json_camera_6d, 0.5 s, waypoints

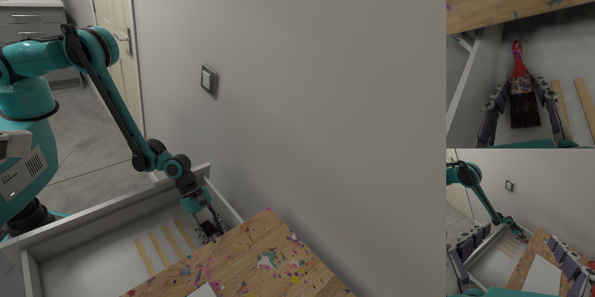R -238 -27 251, 41 -7 91, 87 34 -37, 116. L -24 281 766, 45 89 9, -71 42 -57, 50. Camera 723, 13 -77 -63
{"right": {"position": [-0.238, -0.027, 0.251], "rotation": [0.281, -0.938, -0.201, 0.867, 0.338, -0.366], "gripper": 0.116}, "left": {"position": [-0.024, 0.281, 0.766], "rotation": [0.544, -0.197, -0.816, -0.706, 0.418, -0.572], "gripper": 0.050}}

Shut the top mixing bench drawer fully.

{"right": {"position": [-0.238, -0.027, 0.251], "rotation": [0.280, -0.938, -0.202, 0.867, 0.338, -0.366], "gripper": 0.116}, "left": {"position": [-0.023, 0.277, 0.762], "rotation": [0.544, -0.197, -0.815, -0.706, 0.417, -0.572], "gripper": 0.065}}
